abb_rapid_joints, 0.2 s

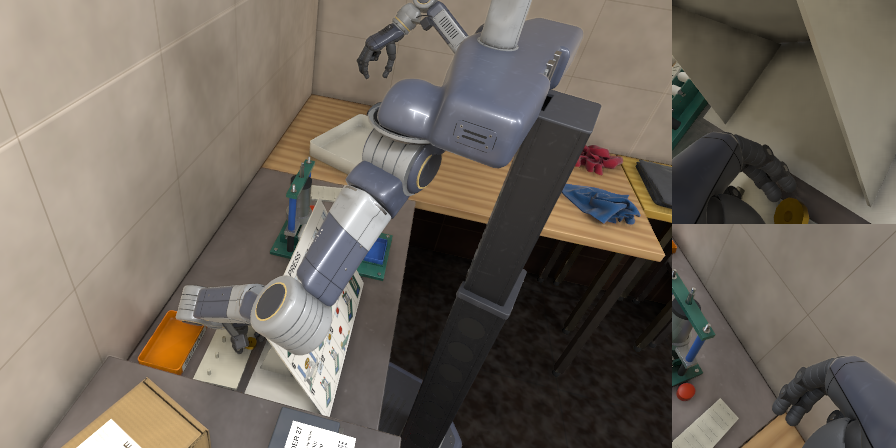R joints 82 72 -55 90 96 -96 -40, 422 -403 1238, 0 0 -100, 71 71 0, 42, tips 15 18 125, 24 76 125, 7 75 125, -10 41 66, -22 39 59. L joints 79 54 -120 64 105 -65 -121, 313 315 824, 0 0 -100, 21 98 0, 43, tips 15 -18 124, 24 -75 126, 6 -76 125, -10 -41 66, -21 -39 60. Torso joints 757. Base. Camera -123 825 1744, 34 -69 -63, -85 -52 10
T_ROB_R: MoveAbsJ [82.1,72.3,-54.6,89.7,96.0,-96.5,-39.7], vmax, fine, tool0;
T_ROB_R: g_MoveTo 42.3;
T_ROB_R: Set_thumb [15.1,18.2,124.5];
T_ROB_R: Set_index [23.7,76.1,124.9];
T_ROB_R: Set_middle [6.7,75.0,124.9];
T_ROB_R: Set_ring [-9.7,40.6,65.9];
T_ROB_R: Set_little [-21.6,39.4,59.2];
T_ROB_L: MoveAbsJ [79.4,54.2,-119.7,64.2,104.8,-64.7,-120.7], vmax, fine, tool0;
T_ROB_L: g_MoveTo 42.8;
T_ROB_L: Set_thumb [14.9,-17.7,124.4];
T_ROB_L: Set_index [23.7,-75.2,125.6];
T_ROB_L: Set_middle [5.8,-75.8,125.3];
T_ROB_L: Set_ring [-9.9,-40.5,66.2];
T_ROB_L: Set_little [-20.8,-38.9,59.6];
Set_torso [756.7];
Set_base [0.0,0.0,0.0];

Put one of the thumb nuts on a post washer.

T_ROB_R: g_MoveTo 42.6;
T_ROB_R: Set_thumb [15.0,18.3,124.5];
T_ROB_R: Set_index [23.7,76.5,125.8];
T_ROB_R: Set_middle [6.7,75.1,124.9];
T_ROB_R: Set_ring [-9.8,40.2,65.4];
T_ROB_R: Set_little [-21.4,39.5,59.3];
T_ROB_L: MoveAbsJ [79.5,54.3,-119.8,64.3,104.8,-64.6,-120.7], vmax, fine, tool0;
T_ROB_L: g_MoveTo 34.8;
T_ROB_L: Set_thumb [14.9,-22.7,124.4];
T_ROB_L: Set_index [23.7,-69.2,125.6];
T_ROB_L: Set_middle [5.8,-70.8,125.3];
T_ROB_L: Set_ring [-9.9,-40.7,66.1];
T_ROB_L: Set_little [-20.7,-39.0,59.1];
Set_base [-0.1,-0.2,0.0];
